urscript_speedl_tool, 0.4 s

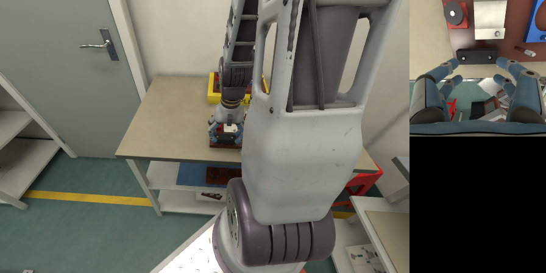R 78 474 433, 0 100 1, 100 0 -7, 67, tips 18 -42 147, 18 42 146, -18 40 146, -18 -39 146. Base. Camera 543, 0 74 67, 100 0 0

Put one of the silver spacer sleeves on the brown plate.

speedl(in_tool([-0.015, 0.131, -0.043, 0.00, 0.00, 0.00]), a=5)
rq_move(176)
set_thumb([0.000, 0.026, 0.000])
set_index([0.000, -0.037, 0.000])
set_middle([0.000, -0.031, 0.000])
set_ring([0.000, 0.032, 0.000])
set_base([0.000, 0.000, 0.000])
